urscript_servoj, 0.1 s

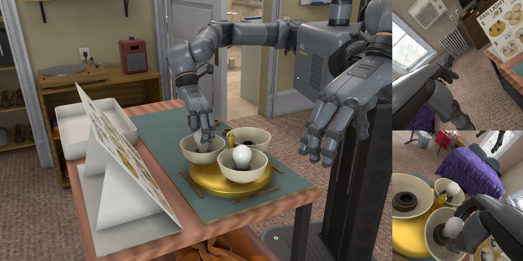R joints 92 26 -73 83 114 -58 -34, 514 176 128, 0 0 -100, -23 97 0, 52, tips 17 12 124, 27 81 125, 6 81 125, -13 40 67. L joints -23 67 64 121 75 -101 21, 352 570 278, 0 0 -100, -94 -35 0, 96, tips 17 13 122, 29 -106 123, 6 -107 125, -18 -107 121. Torso joints 574. Camera 630 1012 518, -11 -90 -41, -99 13 -3
servoj([1.5988, 0.4568, -1.2804, 1.4518, 1.9820, -1.0142, -0.5905]) # right
rq_move(116) # right
set_thumb([0.017, 0.012, 0.124]) # right
set_index([0.027, 0.081, 0.125]) # right
set_middle([0.006, 0.081, 0.125]) # right
set_ring([-0.013, 0.040, 0.067]) # right
servoj([-0.4036, 1.1716, 1.1239, 2.1077, 1.3037, -1.7626, 0.3623]) # left
rq_move(0) # left
set_thumb([0.017, 0.013, 0.122]) # left
set_index([0.029, -0.106, 0.123]) # left
set_middle([0.006, -0.107, 0.125]) # left
set_ring([-0.018, -0.107, 0.121]) # left
set_torso([0.574])

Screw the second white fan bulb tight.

servoj([1.5774, 0.2594, -1.1473, 1.1173, 2.0887, -1.3765, -1.1202]) # right
set_index([0.026, 0.081, 0.125]) # right
set_middle([0.006, 0.081, 0.124]) # right
